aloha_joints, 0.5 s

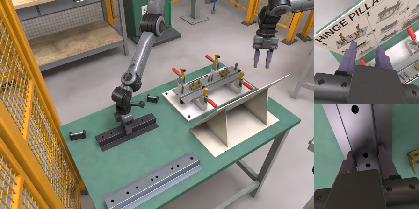R joints 27 5 19 38 11 -64 25, 516 -386 27, 0 0 -100, -81 -59 0, 44. L joints 60 53 -91 138 -83 -53 166, 327 210 302, 39 0 -92, -9 -100 -4, 38. Torso joints 682. Base. Camera 1329 -118 986, -72 -10 -69, -12 99 -2
[1.051, 0.928, -1.580, 2.416, -1.454, -0.922, 2.904, 0.41, 0.473, 0.082, 0.329, 0.657, 0.184, -1.123, 0.440, 0.47, 0.682, 0.000, 0.000, 0.000]

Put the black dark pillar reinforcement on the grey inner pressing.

[1.051, 0.927, -1.580, 2.415, -1.454, -0.923, 2.903, 0.41, 0.293, 0.047, 0.236, 1.190, 0.291, -1.482, 0.406, 0.31, 0.682, 0.000, 0.000, 0.000]
